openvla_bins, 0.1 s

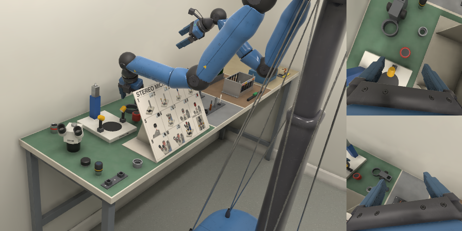R 37 -375 1807, -76 35 55, 13 -75 65, 94. L -181 -76 1672, 2 66 75, 90 32 -30, 94. Base. Camera 857, 11 -88 -46

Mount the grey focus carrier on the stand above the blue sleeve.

128 128 128 128 128 128 255 132 131 130 123 142 135 255 128 128 128
